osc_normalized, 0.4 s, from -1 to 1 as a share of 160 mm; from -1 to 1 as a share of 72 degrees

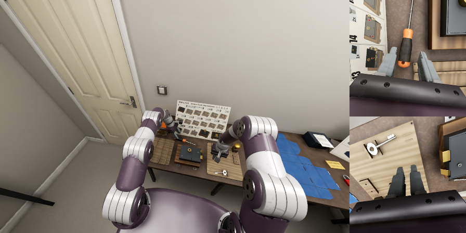R 437 -172 995, 1 1 -100, 11 99 1, 15. L 582 118 974, -3 -44 -90, -98 18 -6, 46. Base. Camera 24 18 1746, 69 15 -70, 22 -98 0

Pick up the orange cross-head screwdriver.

[-0.005, -0.028, 0.003, -0.003, -0.002, 0.073, 0.67, 0.021, -0.017, -0.055, 0.003, 0.000, 0.006, 0.02, 0.000, 0.000, 0.000]
